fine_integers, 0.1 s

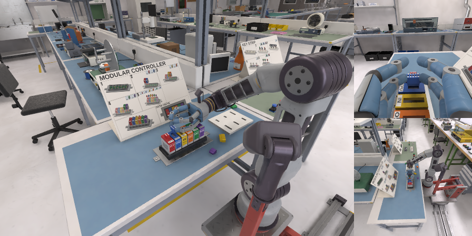R 605 191 130, 1 100 -10, 100 -1 0, 13, tips 18 -14 147, 18 15 146, -18 18 147, -18 -18 148. Base. Camera 137 493 520, 69 -46 -55, -57 -82 -4
60466,19140,13029,-12886,-12760,-11664,1301,1817,-1424,14661,1842,1477,14634,-1842,1845,14747,-1842,-1838,14750,0,0,0

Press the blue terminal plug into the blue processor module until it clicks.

60524,19354,12526,-12926,-12706,-11515,1275,1815,-1405,14653,1842,1479,14629,-1842,-1155,13347,-1842,1262,13251,-2,5,0
